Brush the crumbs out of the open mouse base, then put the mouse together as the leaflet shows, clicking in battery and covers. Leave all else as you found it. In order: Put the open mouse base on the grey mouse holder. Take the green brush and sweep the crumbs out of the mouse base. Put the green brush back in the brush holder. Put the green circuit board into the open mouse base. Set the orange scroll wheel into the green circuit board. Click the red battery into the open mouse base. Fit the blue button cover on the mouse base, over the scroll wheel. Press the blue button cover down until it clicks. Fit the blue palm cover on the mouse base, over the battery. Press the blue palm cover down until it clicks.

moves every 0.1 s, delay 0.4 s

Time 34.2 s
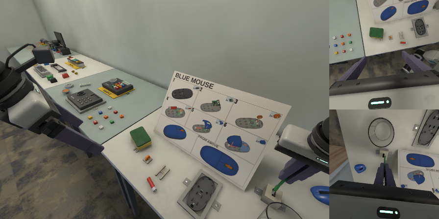C537 R583596298517597520425500566005e633534244 L448573315530591530571500429128e376557265

hold
R500504500
R500509500
R501510500
R500509500
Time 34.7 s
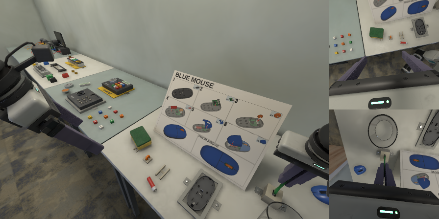C537 R584600298518596519425500566005e634534242 L448573315530591530571500429128e376557265

R500507500
R500504500
R500502500
hold
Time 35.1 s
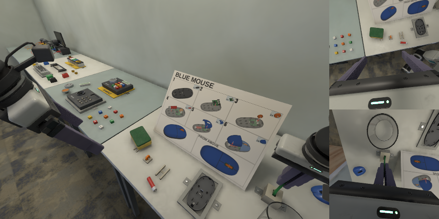C537 R584603298518597519425500566005e634535242 L448573315530591530571500429128e376557265

hold
R500500500500500500523
hold
hold
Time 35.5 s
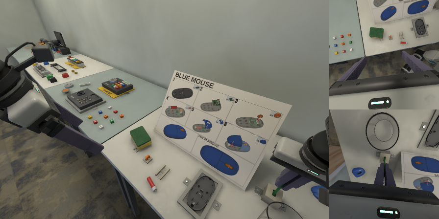C537 R584605298518597519425500566005e634535242 L448573315530591530571500429128e376557265

hold
hold
hold
R498491498
R497482496
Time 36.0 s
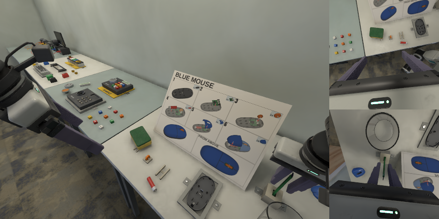C537 R584605298518597519425500566028e634535242 L448573315530591530571500429128e376557265

R496479495
R496479496
R496480496
R498479497500501500500
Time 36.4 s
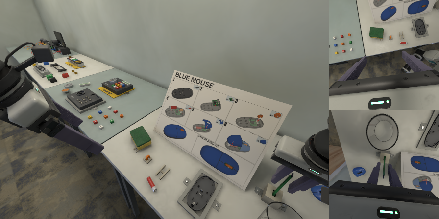C537 R583602297518596520425500566028e634535242 L448573315530591530571500429128e376557265

R505474501501508503500
R514468507501516507540
R521461512502523509540
R525458516503528511540
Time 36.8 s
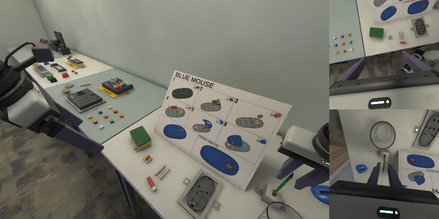C537 R582593295518596520425500566028e634532242 L448573315530591530571500429128e376557265

R527462520502530512540
R527470524501531512527e499493501
R524484530500531513500e498493505
R522500535498529515500
